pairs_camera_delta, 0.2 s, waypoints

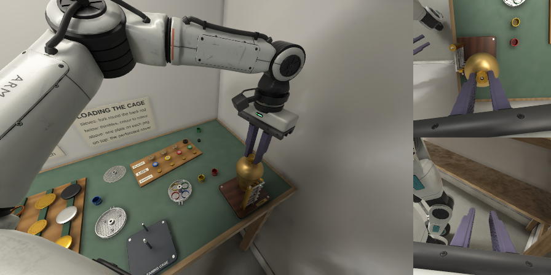R 212 496 434, -78 7 63, 49 -56 67, 30. L 139 56 440, 0 77 64, -59 -52 62, 24. Base. Camera 1361, 0 -77 -64

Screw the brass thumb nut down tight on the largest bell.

R: position x=+0 y=+0 z=+0 | L: position x=-2 y=+0 z=+0 rotation rx=+0.0 ry=+21.1 rz=+17.7 grip=-24
